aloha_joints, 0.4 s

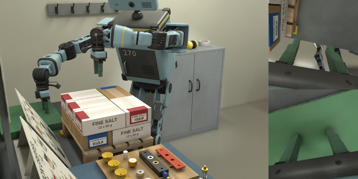R joints 99 24 -88 39 86 -77 -128, 653 -304 811, -1 2 -100, 59 81 1, 55. L joints 119 7 -86 73 93 -95 31, 539 -9 1034, 3 -2 -100, -59 -81 0, 55. Torso joints 436. Base. Camera 1829 892 1453, -84 -44 -31, -47 88 -1
[2.077, 0.124, -1.495, 1.281, 1.624, -1.656, 0.538, 0.50, 1.722, 0.421, -1.542, 0.689, 1.501, -1.350, -2.241, 0.50, 0.436, 0.000, 0.000, 0.000]

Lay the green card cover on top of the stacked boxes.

[2.078, 0.123, -1.494, 1.280, 1.624, -1.657, 0.538, 0.50, 1.701, 0.537, -1.543, 0.993, 1.471, -1.333, -2.052, 0.50, 0.435, 0.000, 0.000, 0.000]
